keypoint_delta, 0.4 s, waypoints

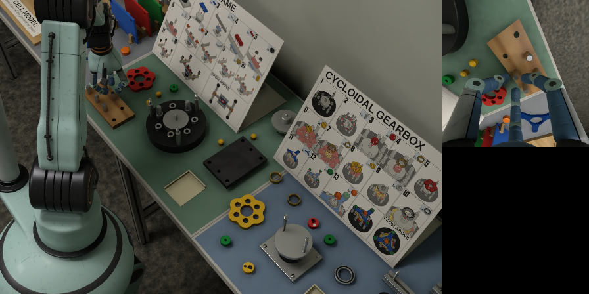R -314 1195 1088, 0 100 -1, -92 1 40, 23, tips 0 -20 147, 17 10 146, -17 10 146. Base. Camera 1265, 0 81 59, 100 0 0

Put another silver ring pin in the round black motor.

R498528501505499499496499503t500499500i501501500m500500500 B500500500
